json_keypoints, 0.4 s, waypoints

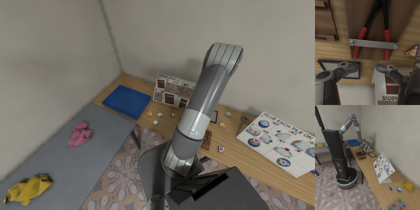R 322 -383 88, 22 -23 -95, 75 66 1, 43, tips 0 -34 158, 30 125 157, 0 32 161, -30 125 157. Base. Head -25 53. Camera 7 125 922, 55 -26 -79, -42 -91 0
{"arm": {"points": [296.0, -355.0, 201.7, 298.7, -404.1, 87.8, 345.6, -362.3, 88.2], "thumb": [0.0, -34.2, 158.0], "index": [30.3, 124.8, 156.8], "middle": [0.0, 31.9, 160.7], "ring": [-30.3, 124.8, 156.8]}, "base": [0.0, 0.0, 0.000], "head": [-0.436, 0.917]}

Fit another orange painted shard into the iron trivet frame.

{"arm": {"points": [392.2, -244.1, 196.7, 409.1, -293.9, 84.3, 436.0, -237.2, 80.8], "thumb": [0.0, -34.3, 158.1], "index": [30.3, 124.3, 156.4], "middle": [0.0, 31.2, 160.5], "ring": [-30.3, 124.3, 156.4]}, "head": [-0.434, 0.917]}
